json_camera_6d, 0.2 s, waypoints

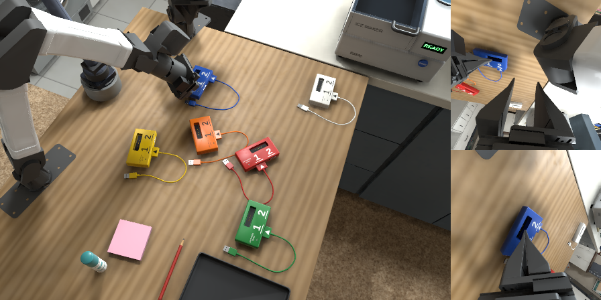R -92 -210 980, 52 16 84, 73 -59 -34, 0. L -91 -363 953, 26 57 78, 36 -81 47, 42. Camera 1680, 2 -48 -88
{"right": {"position": [-0.092, -0.210, 0.980], "rotation": [-0.444, -0.789, 0.425, 0.728, -0.594, -0.341], "gripper": 0.000}, "left": {"position": [-0.091, -0.363, 0.953], "rotation": [-0.896, -0.161, 0.415, 0.362, -0.806, 0.468], "gripper": 0.042}}

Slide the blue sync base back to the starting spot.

{"right": {"position": [-0.094, -0.203, 0.989], "rotation": [-0.443, -0.788, 0.427, 0.731, -0.593, -0.336], "gripper": 0.000}, "left": {"position": [-0.091, -0.363, 0.953], "rotation": [-0.895, -0.161, 0.415, 0.362, -0.806, 0.468], "gripper": 0.042}}
